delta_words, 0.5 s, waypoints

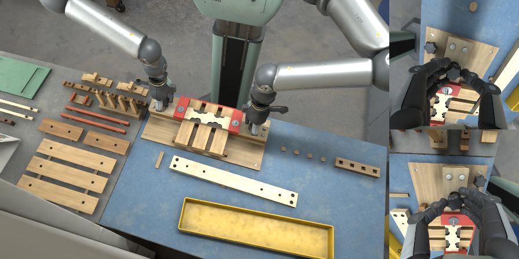R -146 972 596, 0 100 1, 19 -1 98, 28, tips 0 -22 145, 23 17 145, 0 24 147, -23 18 145. L 187 969 492, 1 100 -1, -11 -1 -99, 28, tips 0 22 145, 23 -15 145, 0 -24 147, -23 -15 145. Base. Camera 1064, -3 90 44, 100 3 0

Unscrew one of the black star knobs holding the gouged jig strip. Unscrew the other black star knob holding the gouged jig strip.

R up 1 away 1 ccw 67 close 15t500508497i500500500m500491498r500500500 L left 1 up 1 away 2 ccw 67 tipleft 1 close 15t500491497i500500500m500507498r500499500 B500500500
